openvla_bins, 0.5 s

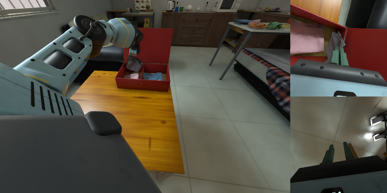R 341 481 267, -2 66 75, -91 30 -29, 30. L -102 -298 757, -23 30 93, 8 -94 32, 3. Base. Head 50 45. Camera 1016, 0 -71 -71

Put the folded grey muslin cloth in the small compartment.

128 128 128 128 128 128 70 123 137 136 131 139 125 0 128 128 128 128 128
